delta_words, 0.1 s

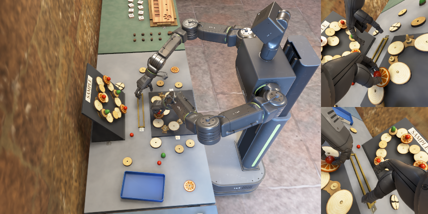R -80 1156 961, 0 100 0, -80 0 -60, 73, tips 13 -4 105, 20 82 105, 5 82 105, -9 34 55, -18 33 50. L -3 1195 864, 0 100 0, 90 0 -43, 12, tips 13 -25 104, 20 -51 105, 5 -50 105, -9 -36 47, -18 -35 42. Base. Camera 1259, 0 80 60, 100 -1 0

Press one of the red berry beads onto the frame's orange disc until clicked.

R right 0 open 1t500501500i500500501m500501501r500500500l500500500 L down 3 close 12t501483494i499507497m500510495r500500500l501501501 B500500500
